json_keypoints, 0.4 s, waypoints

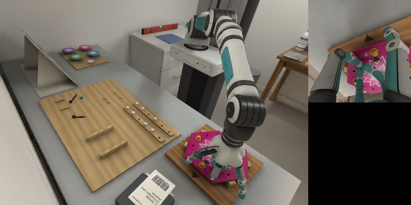R 567 535 860, 0 0 -100, -97 -25 0, 9, tips 0 -13 132, 90 -29 145, 8 10 132, -7 10 132, -89 -29 145. Base. Camera 975 635 1378, -56 -57 -60, -75 65 8
{"arm": {"points": [567.0, 534.5, 979.8, 581.3, 538.2, 859.8, 552.9, 530.9, 859.8], "thumb": [0.0, -12.9, 131.9], "index": [89.5, -29.3, 144.8], "middle": [7.7, 9.9, 132.0], "ring": [-7.3, 10.2, 132.3], "little": [-89.4, -28.6, 145.5]}, "base": [0.0, 0.0, 0.000]}

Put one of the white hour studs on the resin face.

{"arm": {"points": [566.5, 534.0, 972.7, 576.2, 536.5, 852.7, 556.9, 531.5, 852.7], "thumb": [0.0, -0.7, 122.2], "index": [89.2, -29.2, 145.0], "middle": [0.9, 1.4, 123.7], "ring": [-1.1, 0.4, 123.2], "little": [-89.3, -28.5, 145.5]}, "base": [-0.1, 0.1, 0.000]}
